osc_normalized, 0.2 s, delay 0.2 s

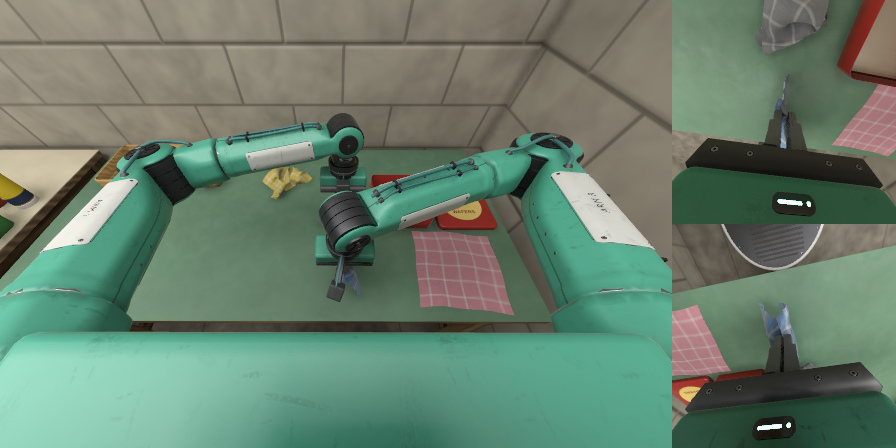R 350 -16 178, 10 0 -100, 1 100 0, 2. L 527 -16 178, -11 0 -99, -1 -100 0, 8. Base. Head 0 54. Camera 129 0 661, 58 0 -81, 0 -100 0

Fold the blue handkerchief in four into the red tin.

[0.004, 0.002, 0.010, 0.000, 0.000, 0.000, 1.00, 0.000, -0.005, 0.012, 0.000, 0.000, 0.000, 0.91, 0.000, 0.000, 0.000, 0.000, 0.000]
